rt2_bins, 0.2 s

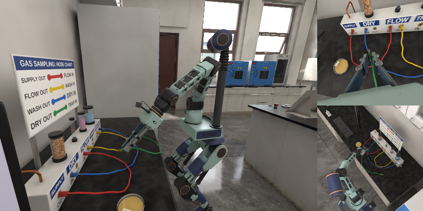R 562 405 123, 68 12 -72, 16 -99 -1, 14. Base. Camera 589 999 456, -25 -93 -25, -97 26 2

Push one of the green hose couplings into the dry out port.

0 147 114 109 128 128 114 255 128 128 128
